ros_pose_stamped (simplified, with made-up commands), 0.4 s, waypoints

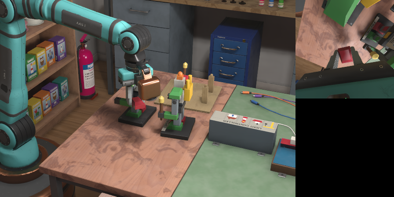R 601 -354 155, 0 0 -100, 93 37 0, 37. Camera 607 -1789 937, 2 88 -48, 100 -3 0
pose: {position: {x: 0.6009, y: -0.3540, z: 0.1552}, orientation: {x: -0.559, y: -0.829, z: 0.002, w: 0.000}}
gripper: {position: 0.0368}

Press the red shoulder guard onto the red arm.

pose: {position: {x: 0.6016, y: -0.3240, z: 0.2352}, orientation: {x: -0.241, y: -0.971, z: 0.000, w: -0.001}}
gripper: {position: 0.0268}
